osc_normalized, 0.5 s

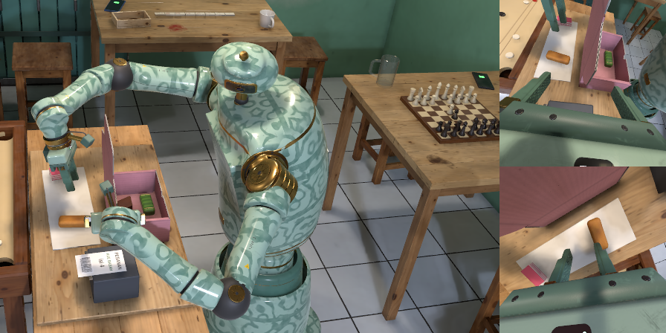R 582 -38 133, -23 7 -97, 27 96 1, 40. L 499 173 168, -4 -82 -58, -100 5 1, 110. Base. Camera 661 1466 1248, -30 -77 -57, -95 28 12

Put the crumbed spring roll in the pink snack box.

[0.065, 0.195, -0.305, 0.079, 0.038, 0.229, 0.27, 0.000, 0.000, 0.000, 0.000, 0.000, 0.000, -1.00, 0.000, 0.000, 0.000]
